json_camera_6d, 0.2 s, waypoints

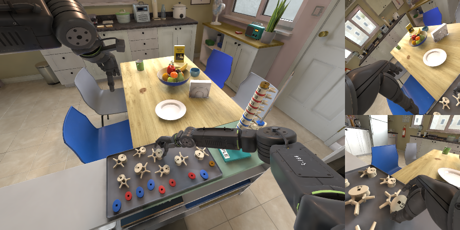R -68 183 695, -44 82 36, -58 -57 59, 38, tips 12 4 105, 12 74 105, 5 36 62, -8 34 55, -18 33 50. L -189 -113 444, 0 72 70, 14 69 -71, 81, tips 13 10 103, 18 -89 104, 3 -90 105, -11 -90 102, -24 -88 86. Base. Head -8 44. Camera 663, 0 -72 -70
{"right": {"position": [-0.068, 0.183, 0.695], "rotation": [-0.691, -0.047, -0.721, -0.577, -0.566, 0.589], "gripper": 0.038, "thumb": [0.012, 0.004, 0.105], "index": [0.012, 0.074, 0.105], "middle": [0.005, 0.036, 0.062], "ring": [-0.008, 0.034, 0.055], "little": [-0.018, 0.033, 0.050]}, "left": {"position": [-0.189, -0.113, 0.444], "rotation": [0.990, -0.096, 0.101, 0.139, 0.689, -0.712], "gripper": 0.081, "thumb": [0.013, 0.010, 0.103], "index": [0.018, -0.089, 0.104], "middle": [0.003, -0.090, 0.105], "ring": [-0.011, -0.090, 0.102], "little": [-0.024, -0.088, 0.086]}, "base": [0.000, 0.000, 0.000], "head": [-0.139, 0.767]}

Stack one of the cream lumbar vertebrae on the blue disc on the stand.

{"right": {"position": [-0.067, 0.190, 0.703], "rotation": [-0.660, -0.012, -0.751, -0.629, -0.539, 0.560], "gripper": 0.038, "thumb": [0.012, 0.004, 0.105], "index": [0.012, 0.074, 0.105], "middle": [0.005, 0.037, 0.062], "ring": [-0.008, 0.034, 0.055], "little": [-0.017, 0.033, 0.050]}, "left": {"position": [-0.189, -0.113, 0.444], "rotation": [0.990, -0.095, 0.102, 0.139, 0.689, -0.712], "gripper": 0.081, "thumb": [0.013, 0.010, 0.103], "index": [0.018, -0.089, 0.104], "middle": [0.003, -0.090, 0.105], "ring": [-0.011, -0.090, 0.102], "little": [-0.024, -0.088, 0.086]}, "base": [0.000, 0.000, 0.000], "head": [-0.141, 0.767]}
